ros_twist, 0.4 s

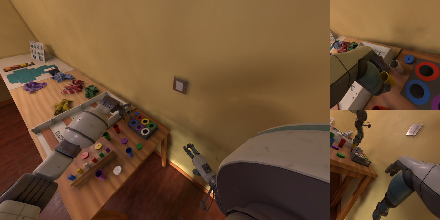R 279 -308 73, 57 -10 -82, 80 -14 58, 119, tips 21 -14 152, 30 130 154, 6 130 154. L 816 -65 100, 0 0 -100, -98 20 0, 28, tips 22 -31 153, 34 -79 155, 9 -80 154. Camera 135 -42 742, 61 -37 -70, -52 -85 0

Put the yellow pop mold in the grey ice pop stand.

right_twist: {linear: {x: 0.000, y: 0.000, z: 0.000}, angular: {x: 0.00, y: 0.00, z: 0.00}}
right_gripper: {position: 0.119}
right_thumb: {thumb_x: 0.000, thumb_y: 0.000, thumb_z: 0.000}
right_index: {index_x: 0.000, index_y: 0.000, index_z: 0.000}
right_middle: {middle_x: 0.000, middle_y: 0.000, middle_z: 0.000}
left_twist: {linear: {x: -0.103, y: -0.129, z: 0.080}, angular: {x: -0.01, y: -0.01, z: -0.46}}
left_gripper: {position: 0.013}
left_thumb: {thumb_x: 0.000, thumb_y: -0.009, thumb_z: -0.002}
left_index: {index_x: 0.000, index_y: 0.004, index_z: 0.000}
left_middle: {middle_x: 0.000, middle_y: 0.002, middle_z: -0.003}
